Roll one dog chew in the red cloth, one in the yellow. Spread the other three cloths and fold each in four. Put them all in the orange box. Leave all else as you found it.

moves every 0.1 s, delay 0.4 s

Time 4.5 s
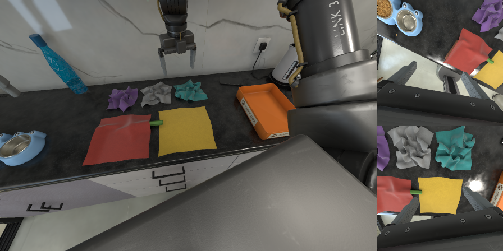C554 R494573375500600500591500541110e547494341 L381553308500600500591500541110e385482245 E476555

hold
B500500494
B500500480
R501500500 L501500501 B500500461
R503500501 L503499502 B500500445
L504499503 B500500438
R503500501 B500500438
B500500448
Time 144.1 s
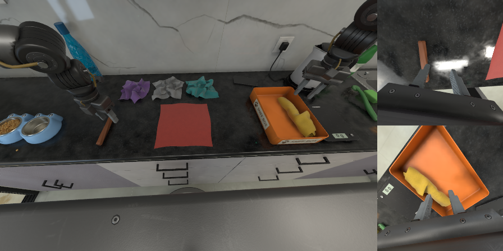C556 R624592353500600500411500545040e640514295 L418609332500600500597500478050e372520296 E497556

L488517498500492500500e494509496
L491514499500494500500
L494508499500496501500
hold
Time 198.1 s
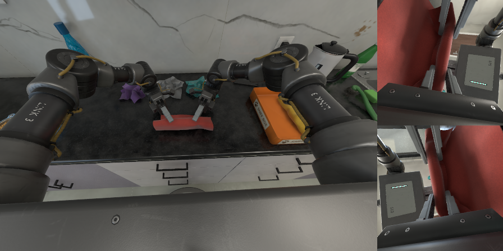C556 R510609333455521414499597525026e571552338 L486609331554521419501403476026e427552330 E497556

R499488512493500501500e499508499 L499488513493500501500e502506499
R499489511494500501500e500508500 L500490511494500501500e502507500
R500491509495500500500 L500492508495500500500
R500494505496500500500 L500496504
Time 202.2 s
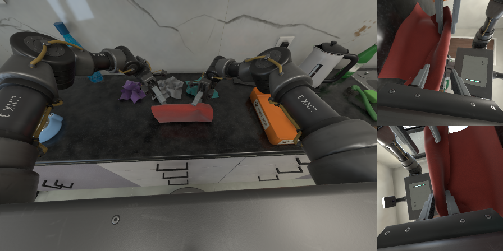C556 R509600342455506411499600507026e565555337 L479598345559534427503408460051e414540327 E497556

L500497498517497499500
L500497498517497499500
L500498498517497498500
L500498498518498498503e482482487
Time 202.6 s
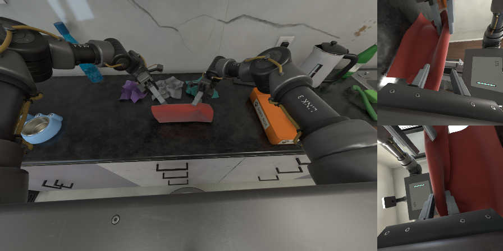C556 R509600342455506411499600507026e565555337 L479596345563547438504419442051e406532323 E497556

L500498497518498498500
L500498497518498498500
L500498497518498497500e479494486
L499499497518498497500
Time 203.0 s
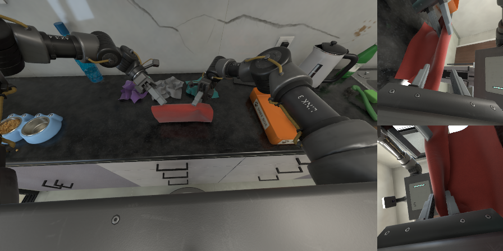C556 R509600342455506411499600507026e565555337 L479596344566559453505434425051e398525318 E497556

L499499497518498497500
L500499497519499498500
L501499497519500499500e484498488
L501499497518500500500
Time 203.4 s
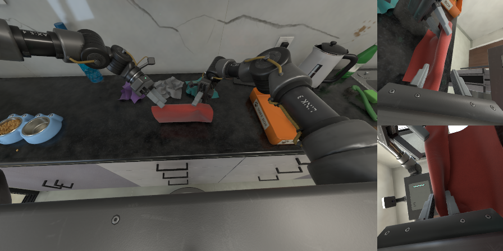C556 R509600342455506411499600507026e565555338 L479595343569566470505455411054e391522313 E497556

L501500497518500500500e487503491
L500499497518500501500
L500500497518500501500
L501499497518500501500
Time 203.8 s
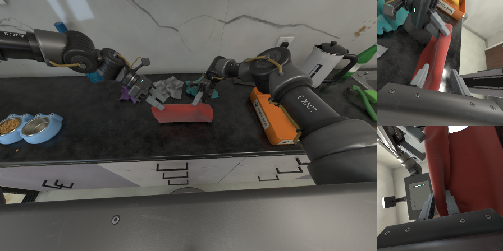C556 R509600342455506411499600507026e565555338 L479595342571570488505479402054e384520308 E497556

L502500497518500501500
L501500497518500501500
L501501497517500501500
L500501497517500501503e495502496
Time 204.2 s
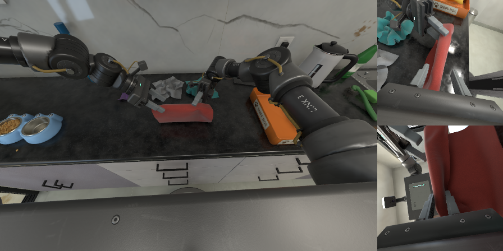C556 R509600342455506411499600507026e566555337 L479595341570571506505503400054e380520305 E497556

L501500498517500501500
L501500498517500501500
L501501498516500501500
L500502498515500501500
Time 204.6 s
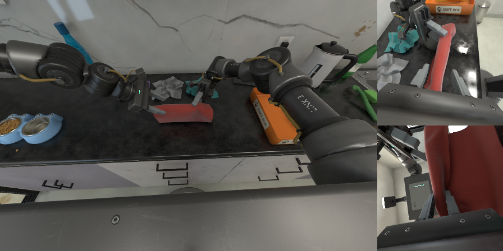C556 R509600342455506411499600507026e566555337 L480595340569569523505527404054e378521303 E497556

L500502498515500500500
L501502498515500500500
L501502498514500501500
L501501498514500501500
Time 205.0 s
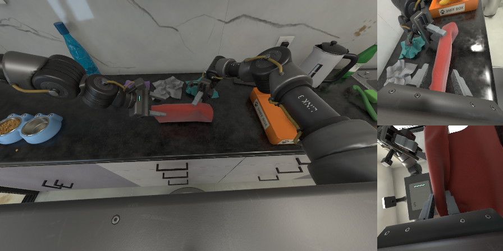C556 R509600342455506411499600507026e565555338 L480595339568563537504548412057e376524302 E497556

L501501498513500501500
L501501498512500500500
L501502499512501500500e492528497
L500502499511501500500
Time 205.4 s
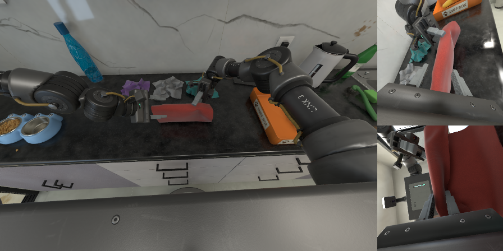C556 R509600342455506411499600507026e566554337 L480596338567555549504564423057e374532303 E497556

L500501499507500500500
hold
L501499500501500500500
hold
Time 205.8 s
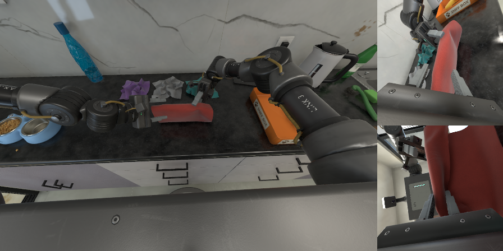C556 R509600342455506411499600507026e566555337 L480597338568547557503576435057e371543302 E497556

L500500500
hold
R500501499502500500500 L500500499498500500500
R500502499506501500500 L499500498496499500500
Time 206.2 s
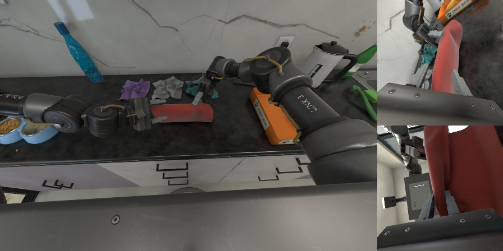C556 R509600342455506411499600507026e565555337 L480597338567544559503579438057e370545301 E497556

R501503498509501500500e516490500 L499500497493499500500
R501503498511501501500 L499500497491499500500
R500504497513500501500 L500500497490499500500
R500503497514500501500 L499501497489498501500
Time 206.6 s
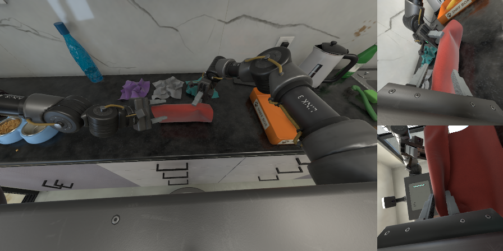C556 R509600342455507411499600508026e566554338 L480597338567545559503578437057e371543301 E497556

R500504497515500501500 L499501497488499501500
R500504497516500501500 L498500497487499502500
R501504497516500501500 L499500497486498502500
R501504496517500501500 L499500497486498502500e510478502
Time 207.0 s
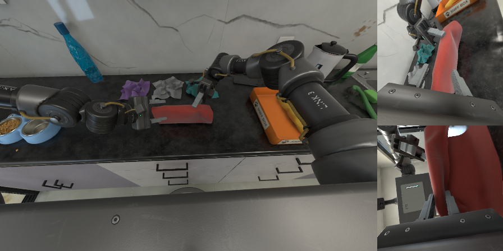C556 R509602341454521414499597524026e572548338 L480597337567551554504570429057e373535303 E497556

R501505496518500501500 L499501498485498502497
R500505496519500501500 L499501498485499502497
R500505497519500501500 L500501499484499502500
R500505496519500501500 L500502498484499502500
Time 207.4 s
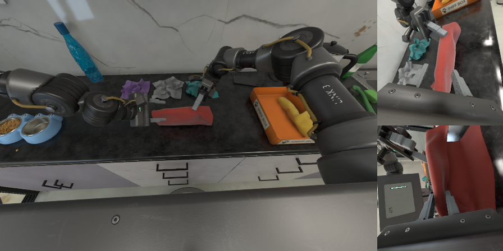C556 R509603340454537420498590543026e578541337 L479597335564562546505556417057e377525304 E497556

R501505497520500501500 L500502499484499502500
R501505496520500501500 L500502499484499502500
R500505496520500501500 L501502500484500502500
R500505496520501501500e515483492 L501503500484500502500
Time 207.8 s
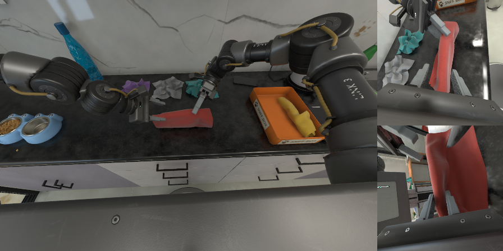C556 R509606338453556432496576565026e585534335 L479598335562571533505538408054e381518304 E497556

R500505497520501501500 L501504501484500502500
R501505497520500501500 L501504501483500502500
R501504496519500501500 L502505500483500502497
R501505496519500501500 L502506500484500502500
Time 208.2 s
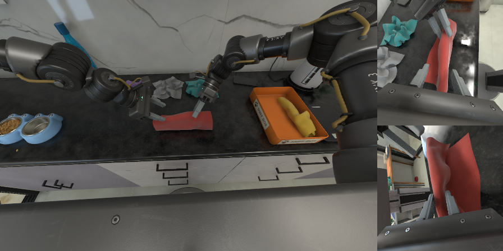C556 R509608337452572449496556583026e592528333 L479599335560578517505517402054e384516306 E497556

R500505496519500501500 L502506500485500503500
R500505497519500501500 L502506500485500502500
R500504497518500501500 L502506500486501502500
R500504497517500501500 L501506500486501502500
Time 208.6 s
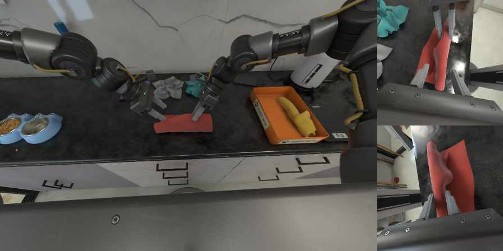C556 R509610335451582470496532595026e596523330 L480600335558582498505495400054e389516309 E497556

R500503497516500501500e499494499 L501506500487501502500e515505510
R501503497515500501500 L502506499488500501500e512506509
R500503497514500501500 L502506499489501501500
R500504497513500500500 L501506499489501501500
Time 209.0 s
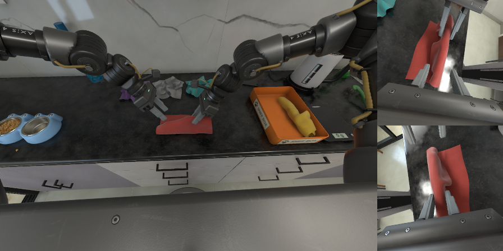C556 R509612334450586491495507600026e598521329 L480602335555581482505475403051e394519314 E497556

R500503498512500500500 L501505500490501501500
R500503498511500500500 L501505500491500501500
R500502498508500501500 L501504499494500501500
hold
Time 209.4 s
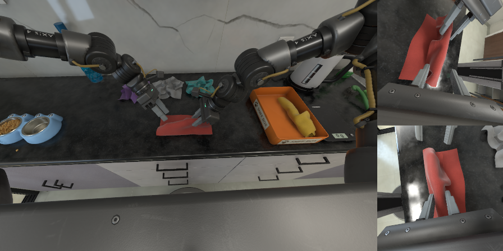C556 R509613333449586509495487599026e597520329 L481605335554578468504460409051e399522317 E497556

hold
hold
hold
hold
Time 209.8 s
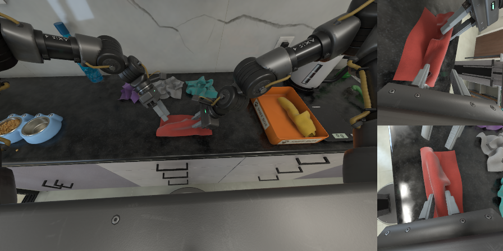C556 R510614332449584520495474596026e596521329 L481607334552575460505450413051e401524319 E497556

hold
R500501499501500500500 L501501503503501503496
R500502497502500501500 L501503507507503507500
R501504496503500501500 L502504511510504510500
R501504496503500501500 L503504513511504511496
R501505496503500501500 L503505513512504512500
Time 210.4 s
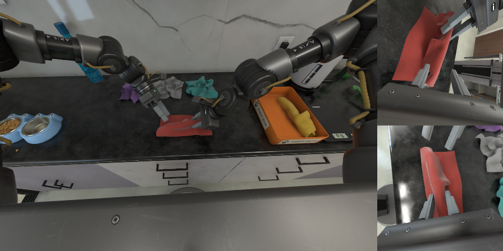C556 R510614332449583520495474596026e596521329 L481607335552575460505450413051e402524319 E497556

R500505495503499502500 L503506512512504512496
R500505495503499502500 L503506511512504511500
R501505496503499502500 L503507510511503510496
R501506496503500502500 L504509508510503509500
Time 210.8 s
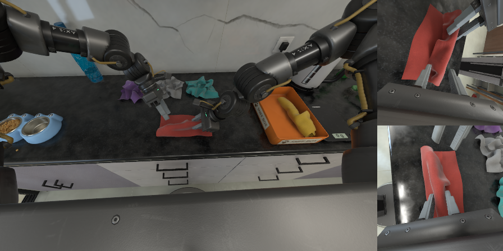C556 R509616331448582523496470595026e596524330 L482608339540586468506462408043e412517321 E497556

R500506496502499502500 L504512506509502508496e518501504
R499507495501499502500 L505515505509501507500
R500507496501499502500 L506517505509501506496
R500507496501499502500 L506518504509501506500
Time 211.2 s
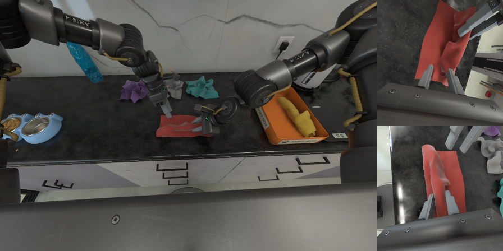C556 R510618330446580526495466594026e598529331 L483611343526595480506478403035e422512322 E497556

R501506497501499503500 L506517504508501505496
R500506497501499503500 L505515503507500505500
R500505497501499502500 L504512503505500504496e511509504
L502508501503500502500
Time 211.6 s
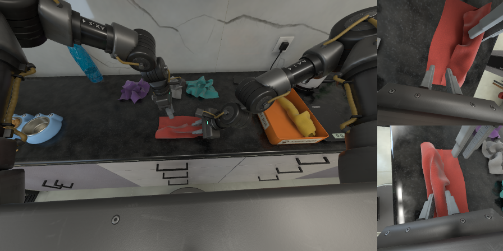C556 R510621328443578527496464593026e601534331 L485617345516598491505490401027e429514323 E497556

L501503501502500500496
hold
hold
hold
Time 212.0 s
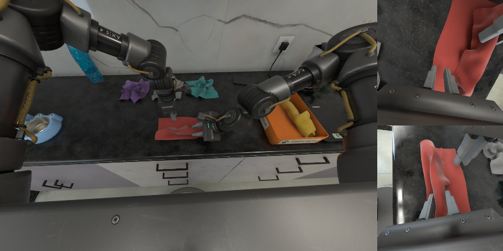C556 R510623327440575527496463593026e604540330 L487623347510599500505499400019e433517325 E497556

L501500500500505501504
L501500500500510501511
L502500500500513501500
L502500500501514501512
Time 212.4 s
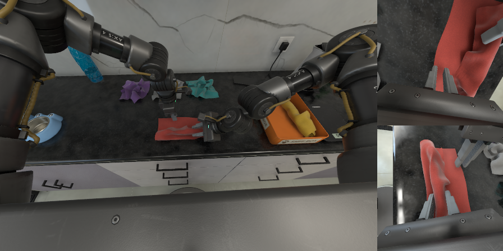C556 R510623327440575527496463593026e604539330 L487623347510599501505500400015e433517325 E497556

L503500500501516501500
L503500500501518501509e506499500
L503500500501519501500e504504502
L503500500501519501510e502508503
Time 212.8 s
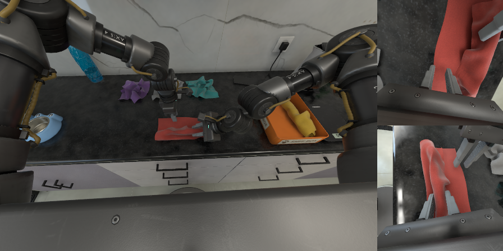C556 R510623327440575527495463593026e604539330 L488623347509600500492500400033e436517325 E497556

L503500500500519501500
L503500500500520501510
L503500500500521502500
L504500500501522501510
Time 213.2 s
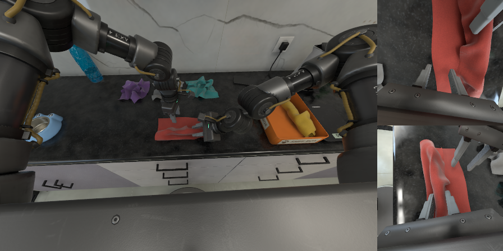C556 R510623327440575527495463593026e604540330 L489623347508600499468502405050e437518325 E497556

L504500500501522501500
L503500500500522501509e506501500
L503500500500521501500
L504500500500521501508
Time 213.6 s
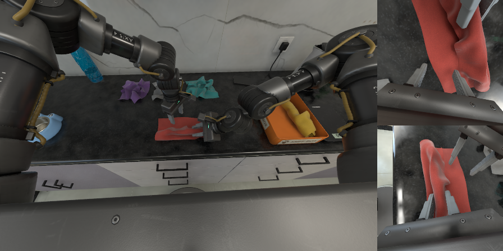C556 R510623327440575527495463593026e604540330 L490623347505600497444501417070e441518325 E497556

L504500500500520501500
L504500500500520500507
L504500500500519500500e505501500
L504500501499518500506e503506502
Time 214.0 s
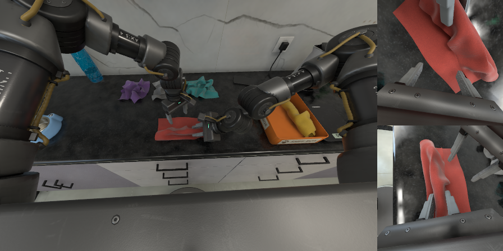C556 R510623327440575527495463593026e604539330 L492623347503600496422500437089e444517325 E497556

L503500500499517500500e504504501
L503500500500516500503
R500500500 L503500500500515500500
L504500500500513500500e504503501
